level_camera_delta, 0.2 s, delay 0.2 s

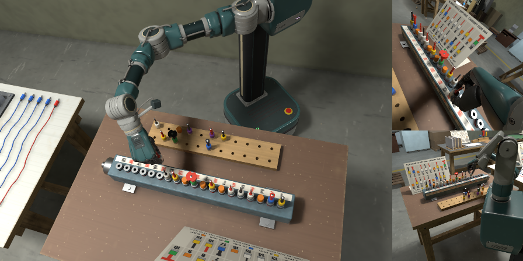R -254 928 411, 17 98 5, 24 0 -97, 6, tips 16 31 124, 17 59 125, 6 45 63, -10 43 56, -22 41 51. Base. Camera 1874, -12 87 47, 99 13 0

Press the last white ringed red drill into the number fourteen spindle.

R490509460500500501494t504528489i504472487m500500500r500500500l500500500 B500500500
